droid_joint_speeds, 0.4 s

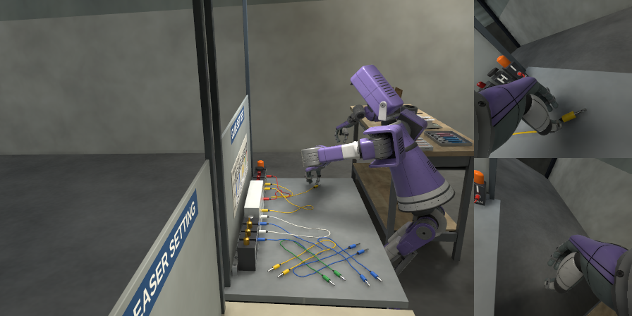R joints 143 86 -113 125 66 -69 53, 458 -350 225, 0 0 -100, 98 -18 0, 26, tips 15 26 124, 24 67 125, 6 67 125, -10 40 66. L joints 102 22 -104 106 35 -73 95, 492 -30 45, -1 -5 -100, -100 8 0, 26, tips 15 -26 124, 23 -67 125, 6 -67 125, -10 -40 66. Torso joints 442. Base. Camera -409 1827 899, 59 -74 -32, -79 -61 -5

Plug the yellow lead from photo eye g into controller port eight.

[0.00, 0.00, 0.00, 0.00, 0.00, 0.00, 0.00, 0.73, 0.000, 0.000, 0.000, 0.000, 0.000, 0.000, 0.000, 0.000, 0.000, 0.000, 0.000, 0.000, -0.14, -0.09, -0.04, -0.13, -0.14, 0.05, 0.04, 0.82, 0.000, -0.014, 0.001, 0.000, 0.010, -0.001, 0.000, 0.011, 0.000, 0.000, 0.000, 0.000, 0.000, 0.000, 0.000, 0.000]
